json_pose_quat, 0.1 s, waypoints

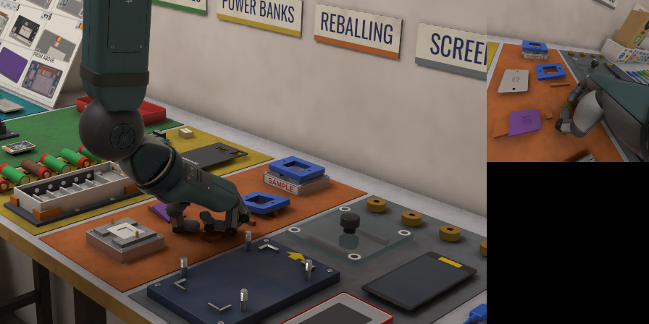R 464 284 -4, -2 40 -91, 100 5 0, 11, tips 18 28 105, 18 64 107, 6 44 72. Base. Camera 521 -715 480, -1 94 -35, 100 2 2
{"arm": {"position": [0.464, 0.284, -0.004], "rotation": [0.151, -0.673, -0.710, -0.142], "gripper": 0.011, "thumb": [0.018, 0.028, 0.105], "index": [0.018, 0.064, 0.107], "middle": [0.006, 0.044, 0.072]}, "base": [0.000, 0.000, 0.000]}

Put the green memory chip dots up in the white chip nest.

{"arm": {"rotation": [0.150, -0.674, -0.710, -0.142], "gripper": 0.006, "thumb": [0.018, 0.031, 0.105], "index": [0.018, 0.061, 0.106], "middle": [0.006, 0.044, 0.068]}}
